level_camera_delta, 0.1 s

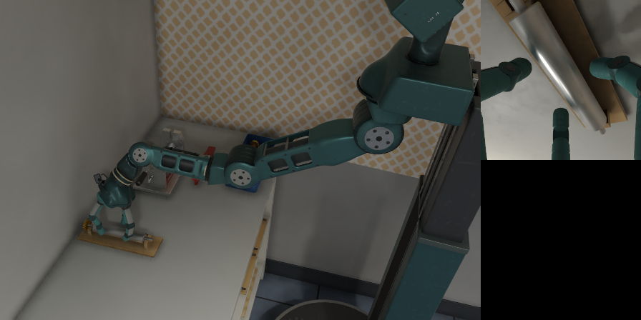R -296 977 897, -5 98 -20, 96 10 26, 64, tips 0 -40 152, 35 20 152, -35 20 153. Base. Camera 1025, 3 62 78, 100 -5 0

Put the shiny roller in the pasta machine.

R499510497500500500501t500500500i500500500m500500500 B500500500
